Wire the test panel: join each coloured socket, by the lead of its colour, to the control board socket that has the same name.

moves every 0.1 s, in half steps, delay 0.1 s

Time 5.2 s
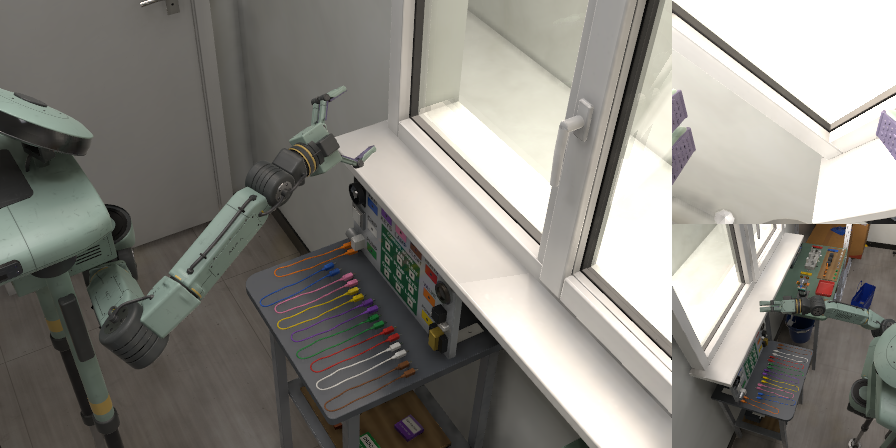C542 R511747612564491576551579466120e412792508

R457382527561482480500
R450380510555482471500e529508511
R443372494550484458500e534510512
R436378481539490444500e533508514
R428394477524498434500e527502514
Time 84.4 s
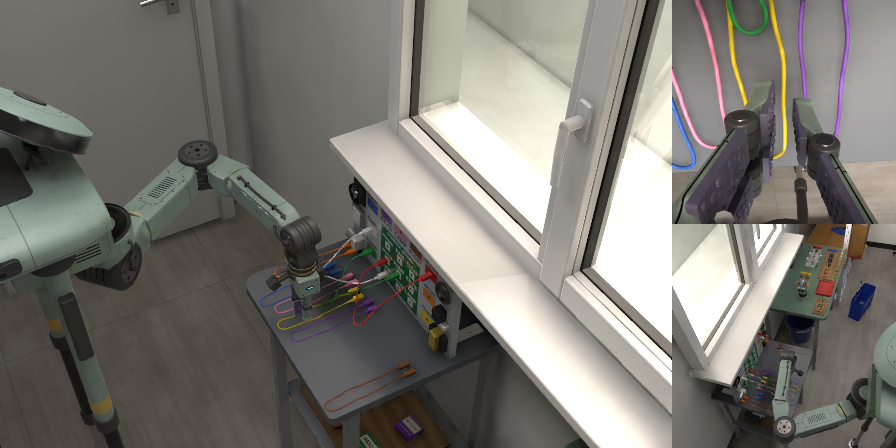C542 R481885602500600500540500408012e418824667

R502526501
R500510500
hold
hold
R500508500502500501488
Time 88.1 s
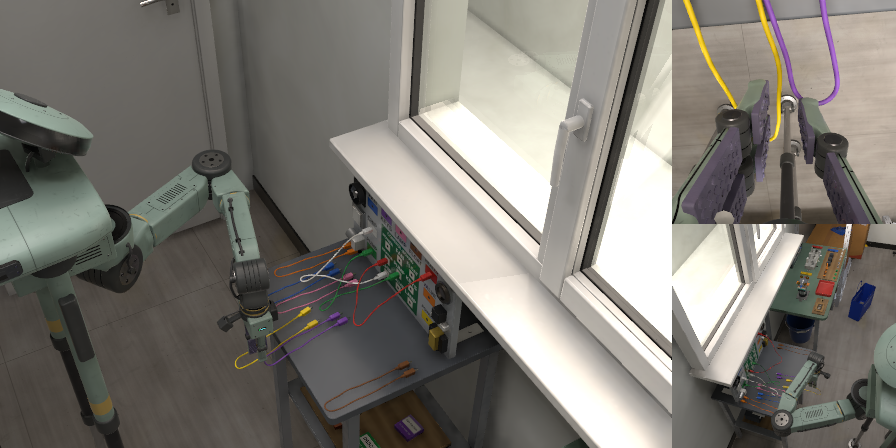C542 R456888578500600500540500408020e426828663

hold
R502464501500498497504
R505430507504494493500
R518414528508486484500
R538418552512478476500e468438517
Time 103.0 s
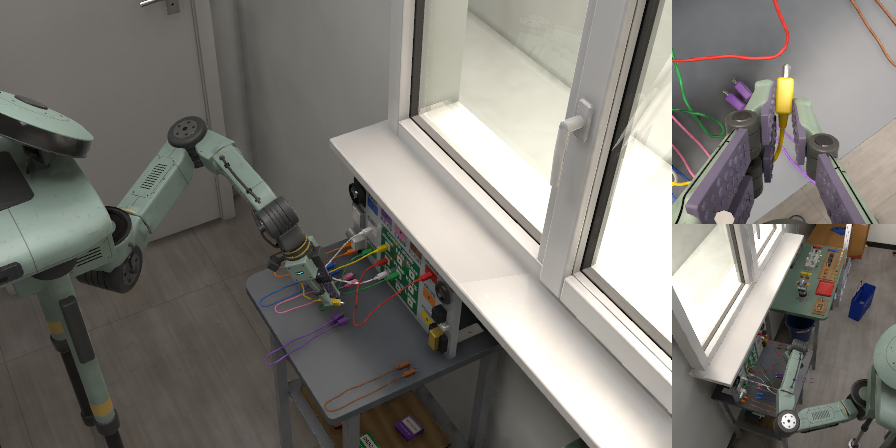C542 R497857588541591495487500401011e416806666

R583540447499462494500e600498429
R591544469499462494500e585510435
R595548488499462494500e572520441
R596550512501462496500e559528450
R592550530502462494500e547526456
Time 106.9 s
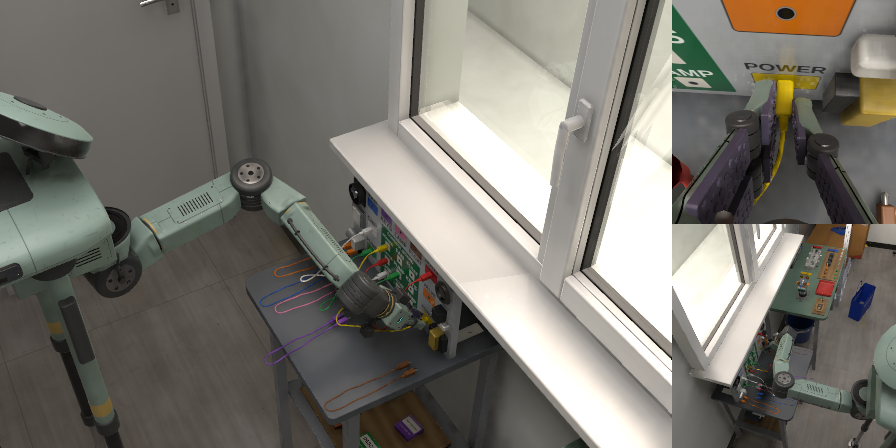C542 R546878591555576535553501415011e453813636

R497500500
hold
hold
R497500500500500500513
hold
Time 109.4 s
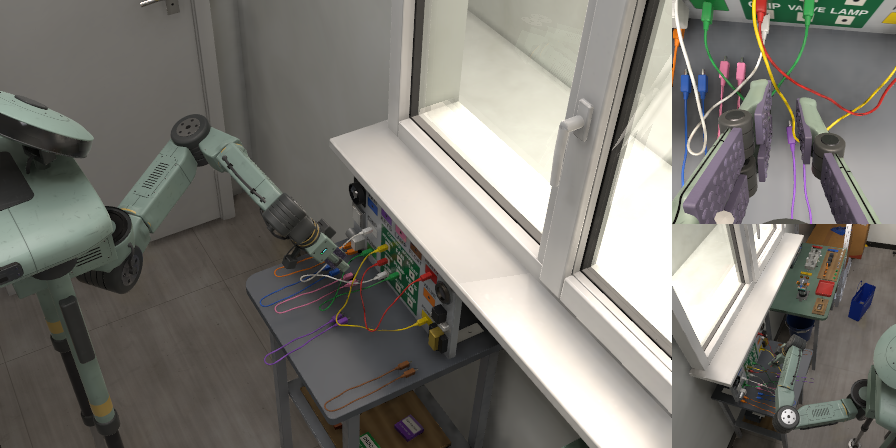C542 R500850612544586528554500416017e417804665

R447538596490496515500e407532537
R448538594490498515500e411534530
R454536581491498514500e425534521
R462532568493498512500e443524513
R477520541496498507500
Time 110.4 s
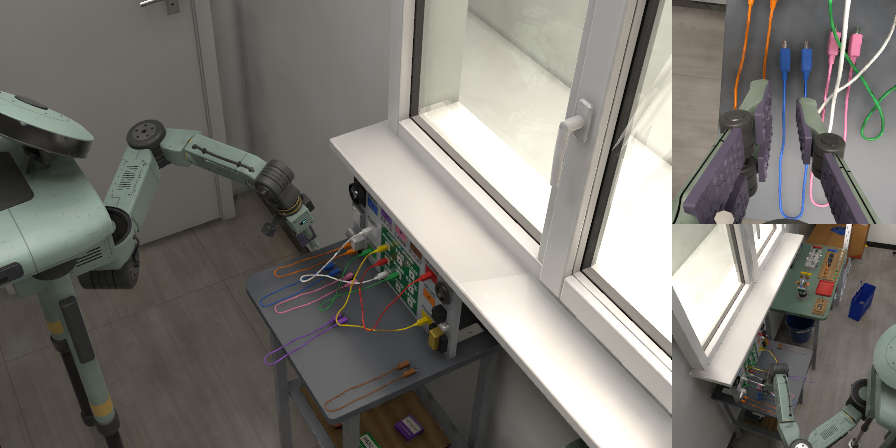C542 R484862641528594519556500417017e389815675

R512538507
R523576516500502500500
R530598520e514550501
R529596519500502500500
R523580516500502500500
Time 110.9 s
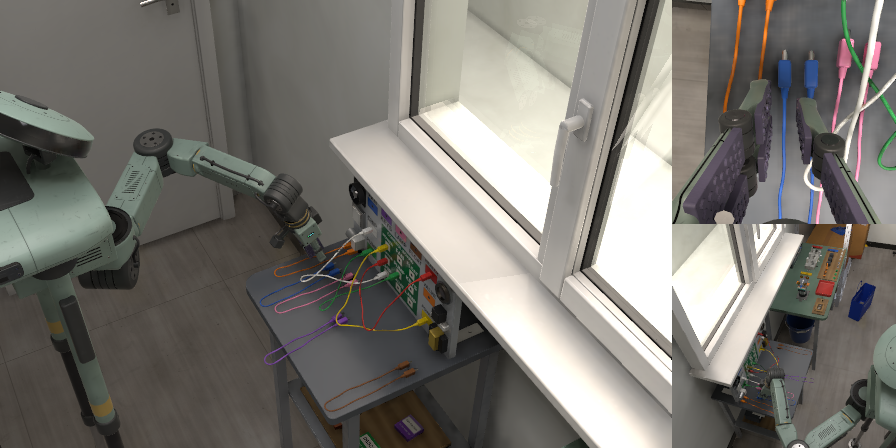C542 R489877644528594519556500417017e391821675

R518560512
R509534508
R503512503
Re500494500
hold
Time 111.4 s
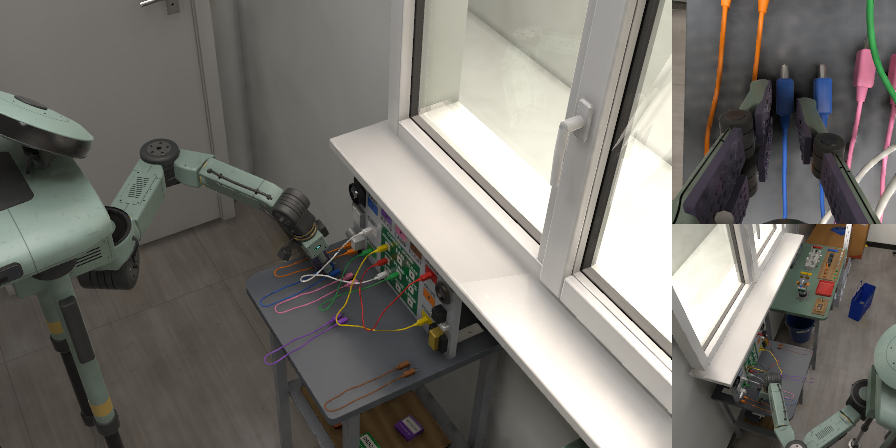C542 R492887646528594519555500416017e393829675

hold
R500504500500500500483
hold
hold
hold
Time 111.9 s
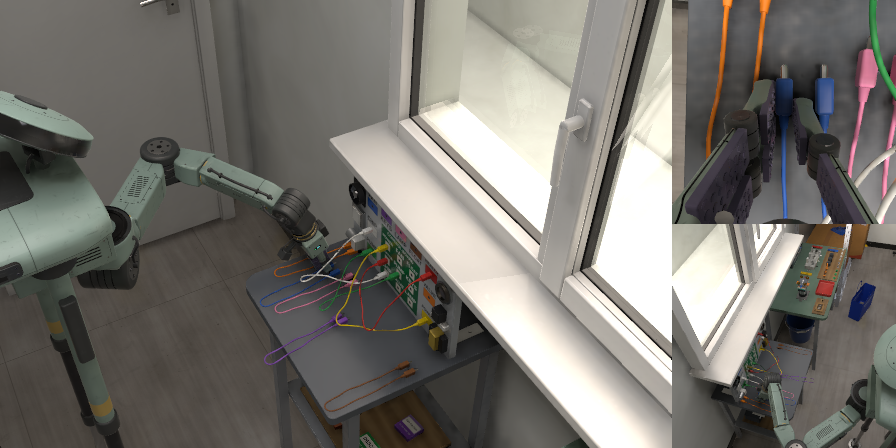C542 R491887646528594519555501416012e393827675

hold
hold
R501502498
hold
hold
R490472500500500497500
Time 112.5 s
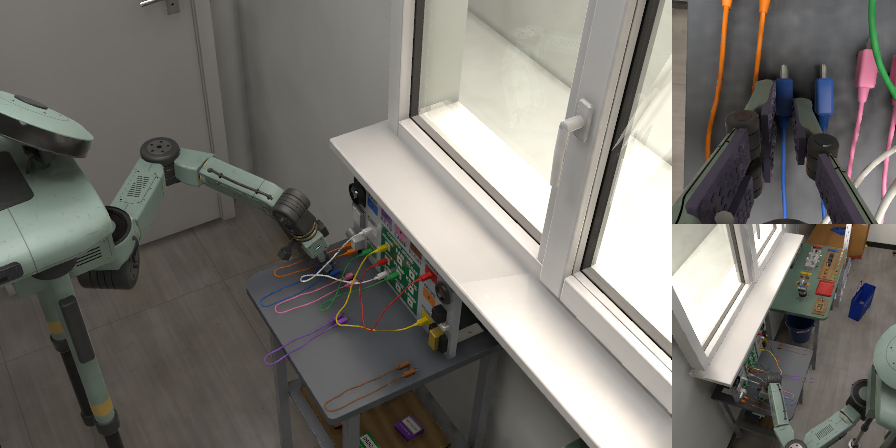C542 R492887646528594519555501416011e394828675

R480442502501502496500
R479410503504504493500e469456503
R486400501506504492500e472448503
R505396497509504489500e491448498
R528398492507506488500e512454495
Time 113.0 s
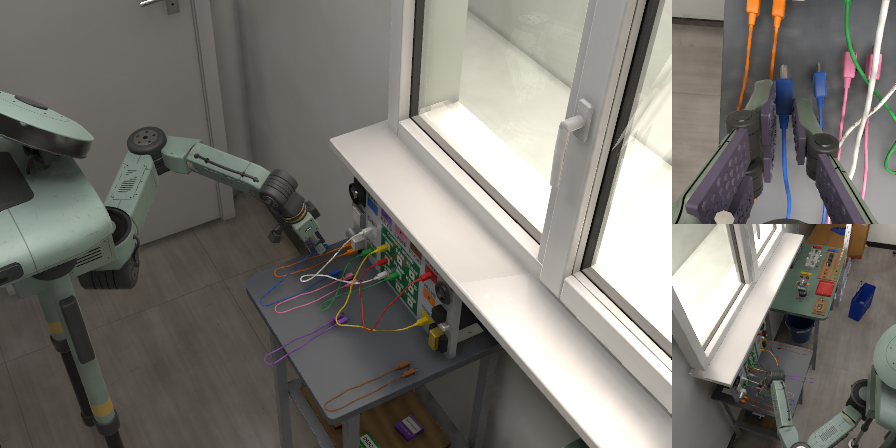C542 R488869647534592521553500415011e388820676

R553408486507506488500e536456491
R567420485507506488500
R574430489507506485500
R572438497506506487500
R558456509505504491500
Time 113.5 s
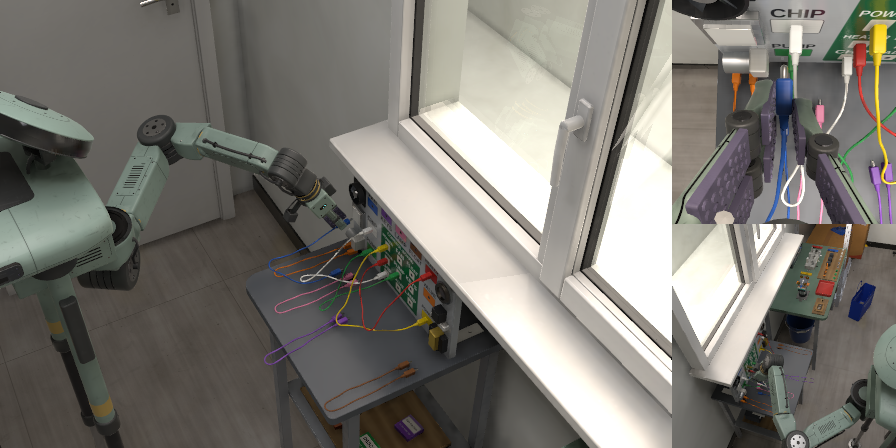C542 R503847644545586525548500412011e397810673

R541474513
R521490509e508492496
R507496504
hold
hold
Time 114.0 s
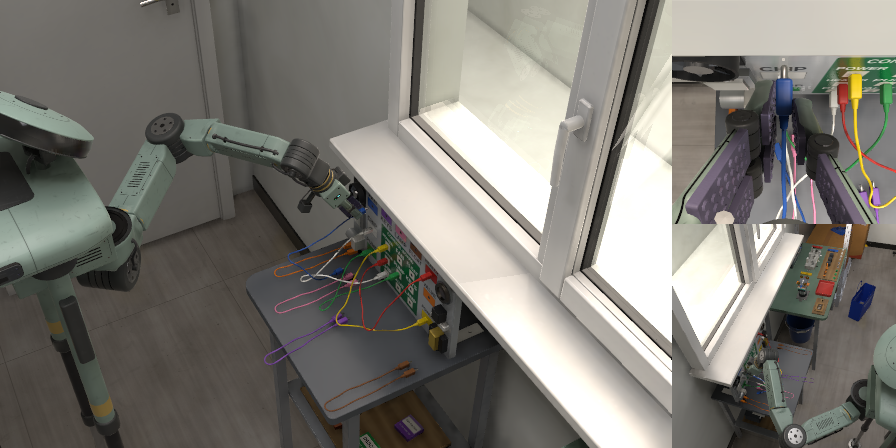C542 R510842646547584526547500412011e402807671

R505502504
R511502509
R514500509
R511500506
R507500504
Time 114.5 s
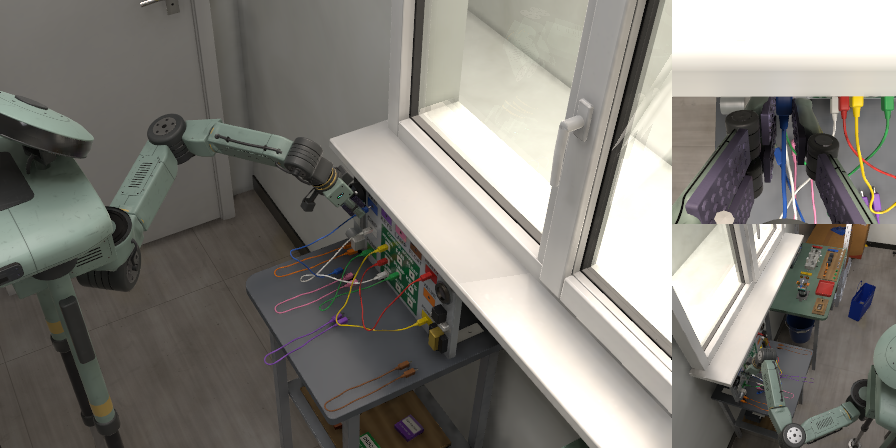C542 R512842647547584526547500412011e404808671

R506500505
R507500504
R506500502501500498500
R504496501502500494500
R503492503505500488500
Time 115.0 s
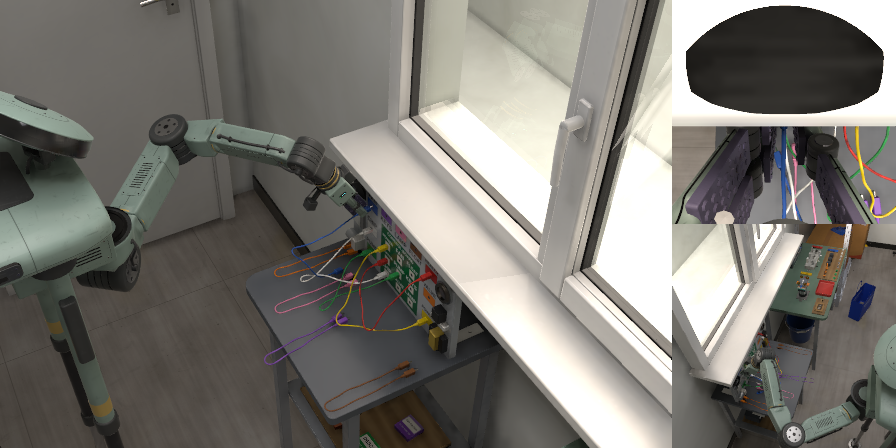C542 R513842648547584526547501412011e405808671

R503488503507500485500
R503488503507500485500
R504490501507500485500
R504492501507500485500e487498503
R506496502
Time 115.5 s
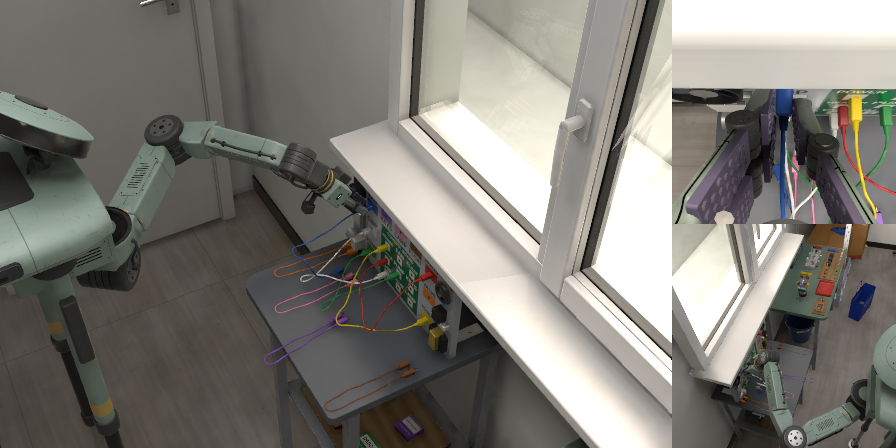C542 R513841648555578530548500412011e402809672

R509500505
R515502507
R519502508
R519504508
R518504510
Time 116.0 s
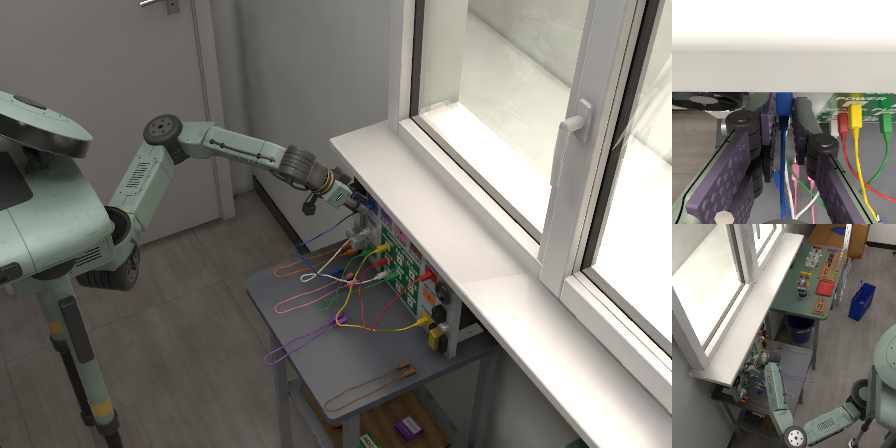C542 R514841648557576531548500412011e401809672

R516504508
hold
hold
R511504506
R507504504
R503502503
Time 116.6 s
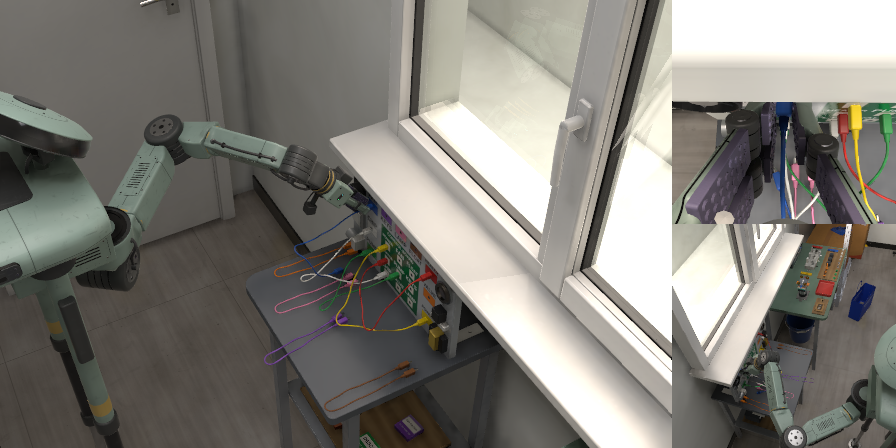C542 R515841648556577531548500412011e402809672

R500502500
R498502499
hold
hold
R500500500500500500513
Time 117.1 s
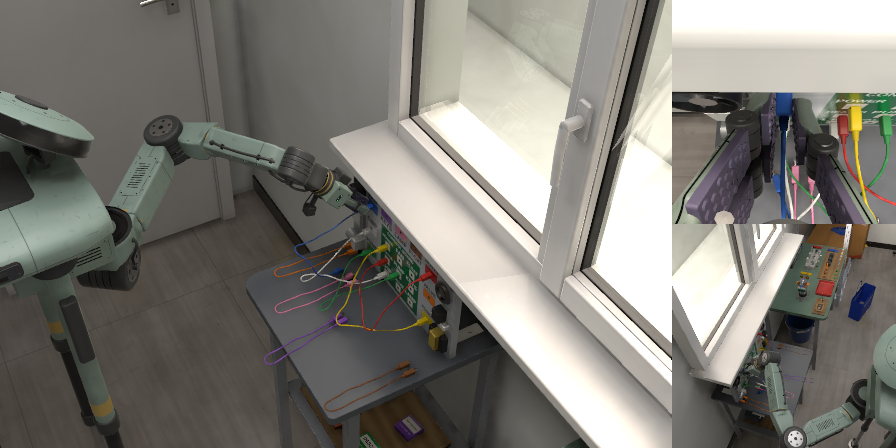C542 R514841648558575531548500412011e401809672

hold
R500500500
hold
hold
hold
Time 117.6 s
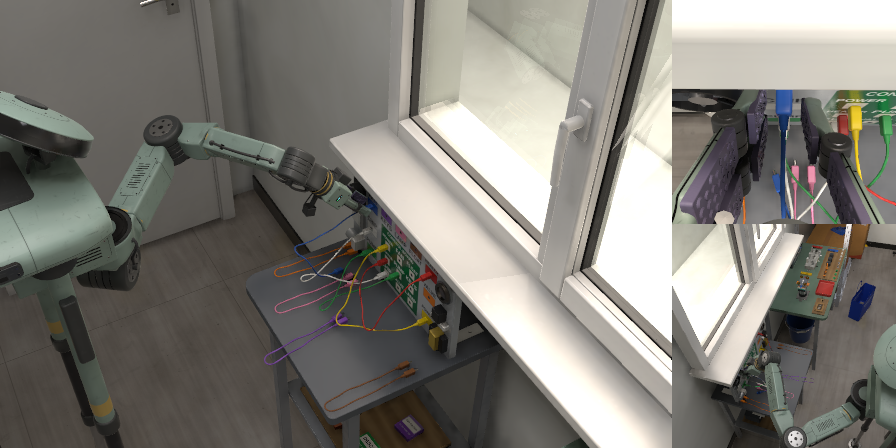C542 R514841648558575531548500412024e401809672

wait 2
R480486489
R458470478499498504500e479474501
R439456467494492511500e481456495
R430454463489486520500
R424468458487482523500
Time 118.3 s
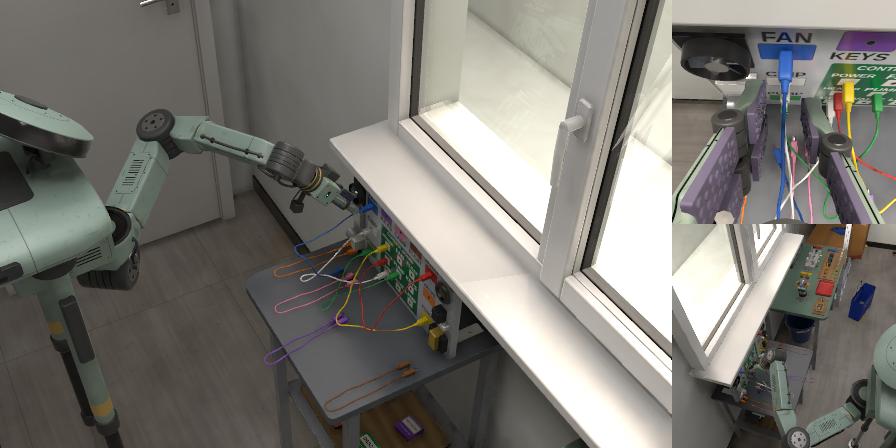C542 R505835643553579531551500414024e398805672

R419488454485482524500e498466490
R429524457484482523500
R441554462482482524500
R463570472485484521500
R478566482488486518500
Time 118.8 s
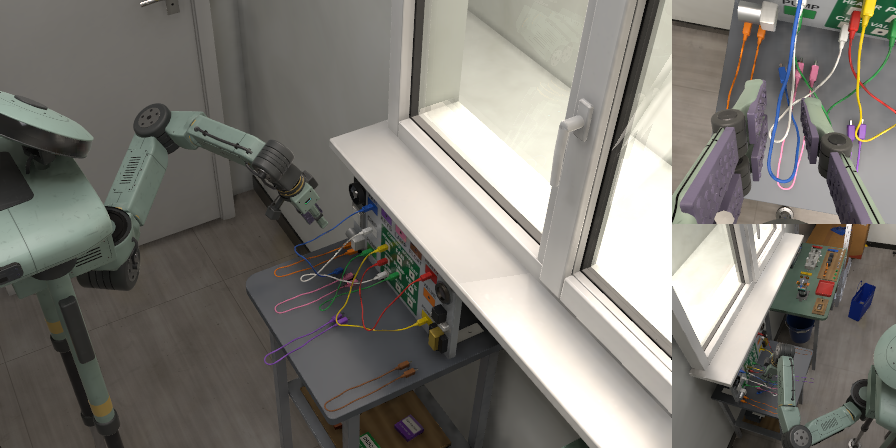C542 R488838633532591526563500423024e397800671

R489540491491492511500
hold
hold
hold
R506532515500496500497e495508503
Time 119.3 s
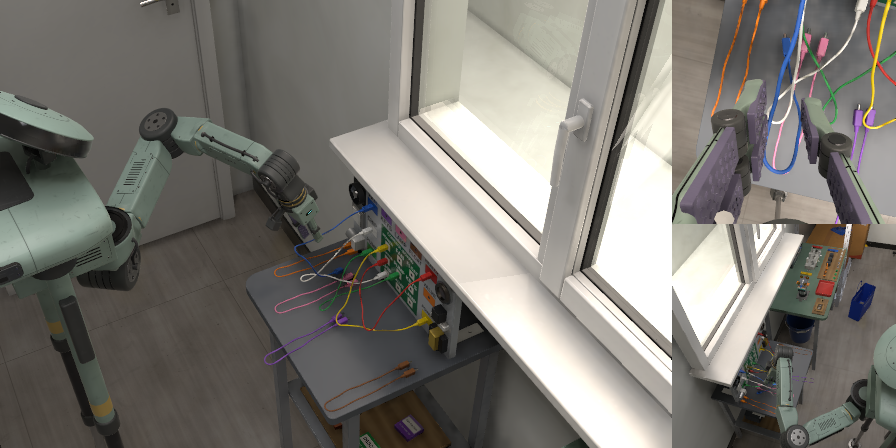C542 R486845631525594523567500426024e400804671

R510564529500490500500
R512582539500488500500
R514584540500488500500
R512584539500488500500e495542509
R512582536501490498500e498538506
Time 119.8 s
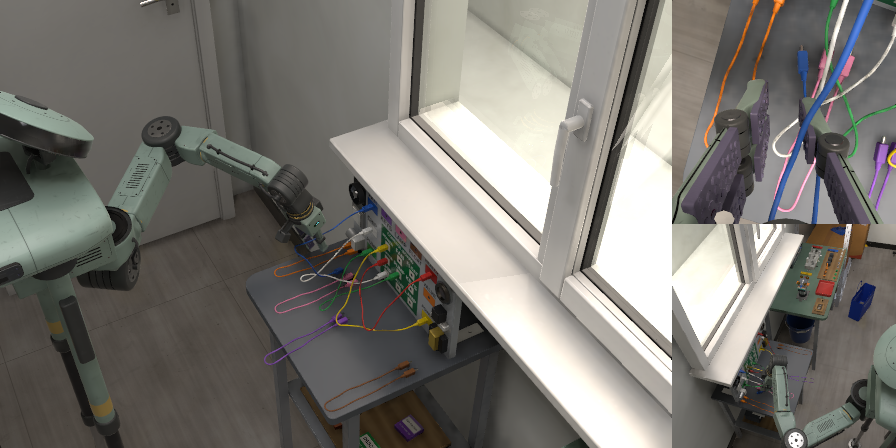C542 R489863639523594525573500432021e399811673

R513576531501492498500e499532504
R515568523
R521556509
R527542496
R534526481
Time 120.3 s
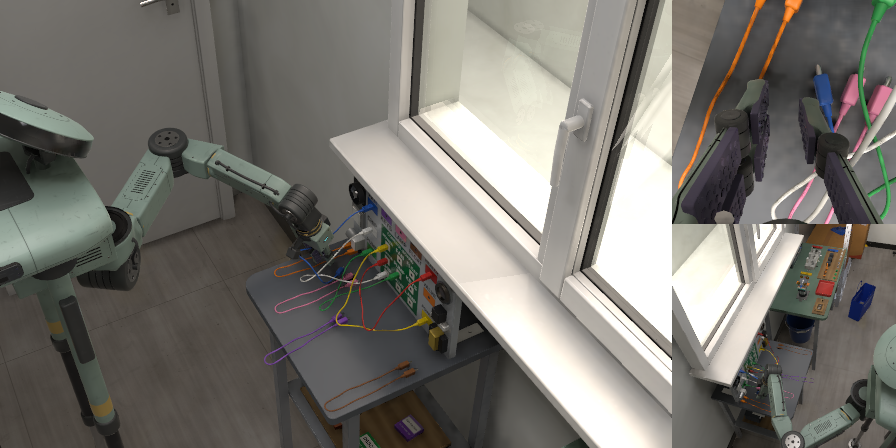C542 R493880645522594526576500435021e400820674

R536514472
R525514479
R510522490e514506496
R501518498
hold
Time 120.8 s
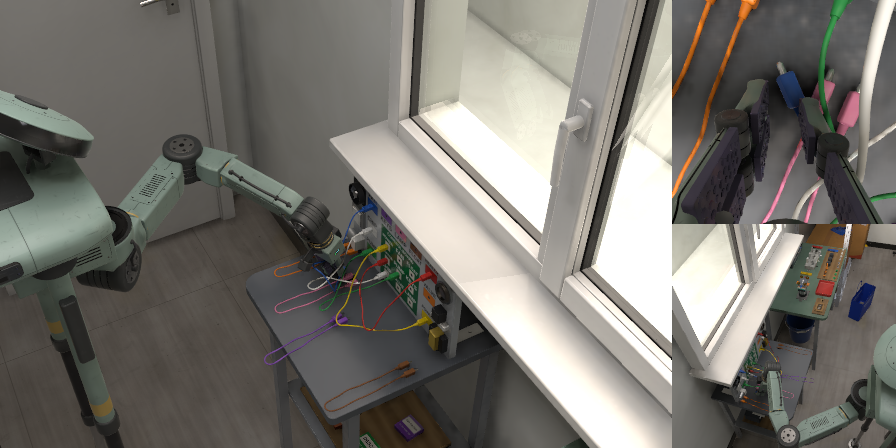C542 R499886641522594526576500435021e408823671

hold
R500502500
R500500500500500500504
R497486495499498502500
R495468491497494500500
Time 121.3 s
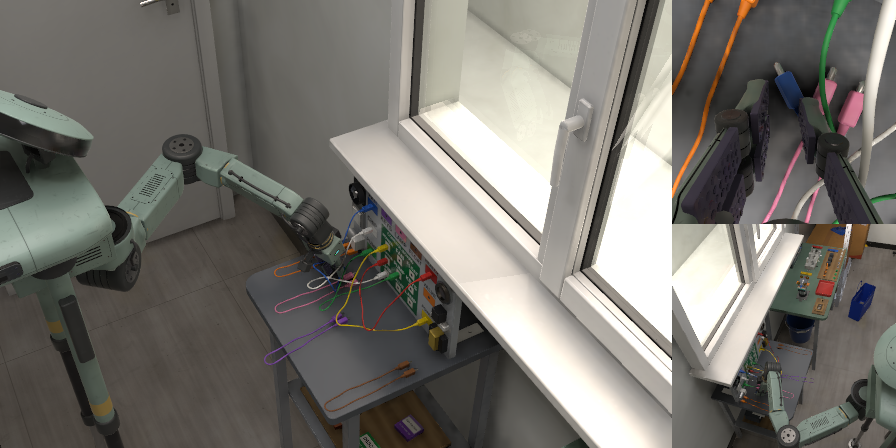C542 R499886641522594526576500436023e408823671

R498470493491484498500
R501484498487476497500
R506498502484472497500
R509500502483472496500
R509506505483472496500e499514502
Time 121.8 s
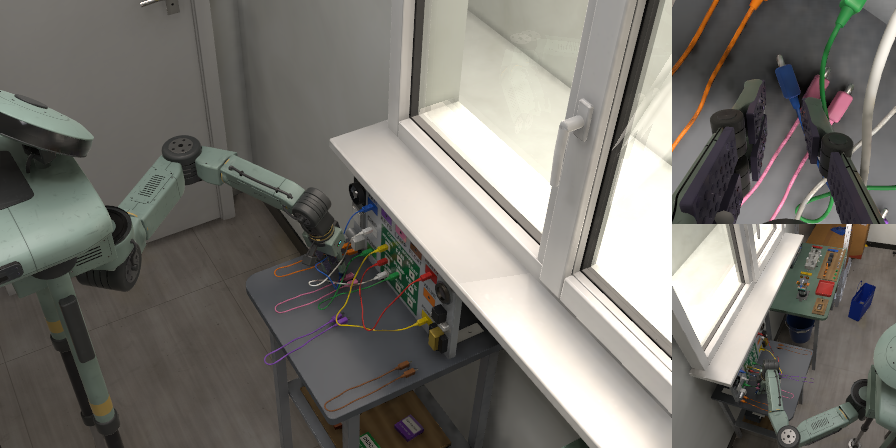C542 R499881640520596520586493450025e408824671

R509514505485474496500e496512502
R509522505491484495500
R507528504
R505520504
hold
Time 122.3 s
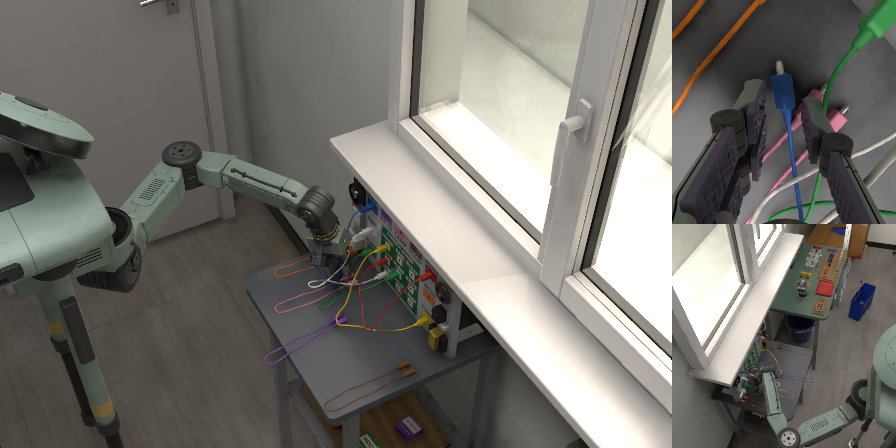C542 R501886641520597515592486465025e408828672

hold
hold
hold
hold
hold
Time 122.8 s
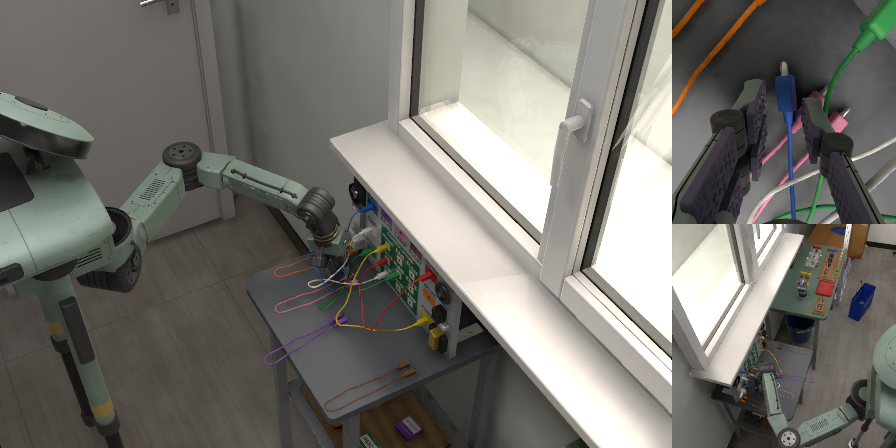C542 R501886641521597515592486464025e407828672

hold
R500502500500498500475
hold
hold
hold
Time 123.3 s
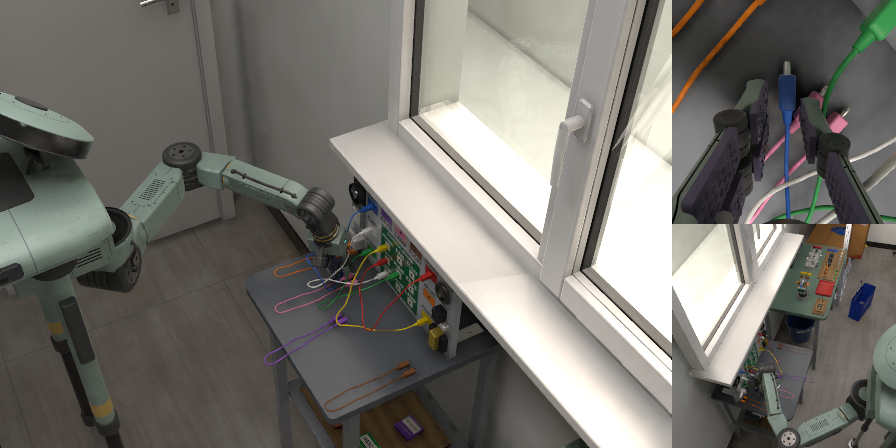C542 R501886641521597515593485465019e407829672

hold
hold
hold
hold
R500500500500500500524
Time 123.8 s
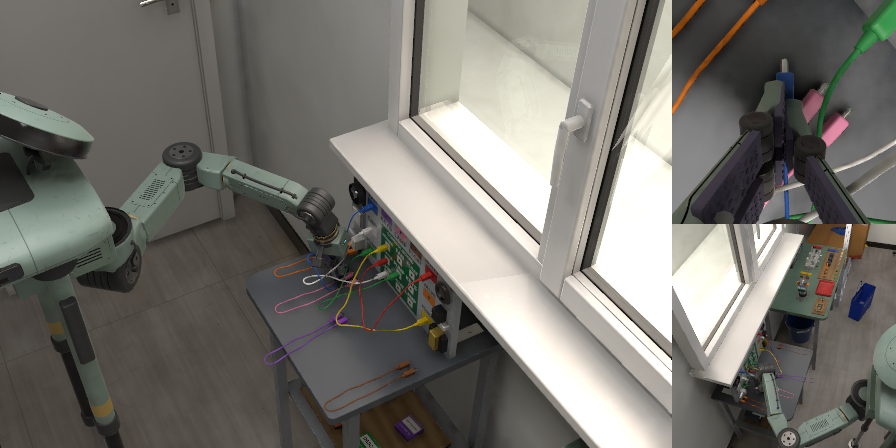C542 R501886641521597515593486465000e408829672

hold
hold
hold
hold
hold
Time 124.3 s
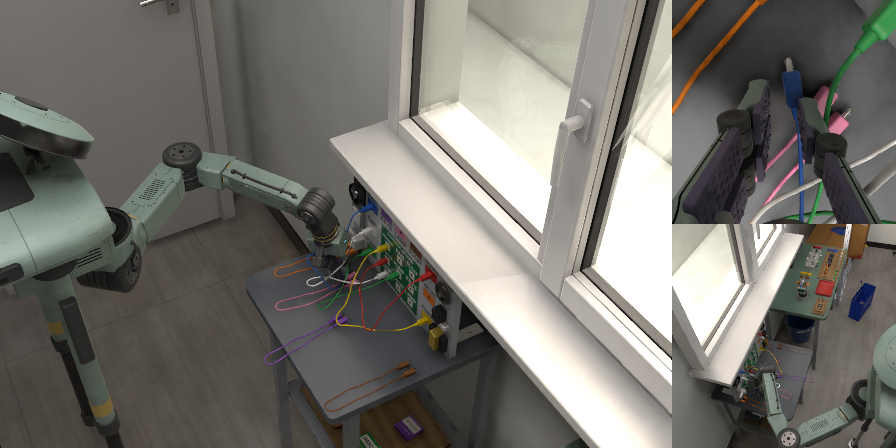C542 R501886641521597515593486465023e407829672

hold
hold
hold
hold
hold
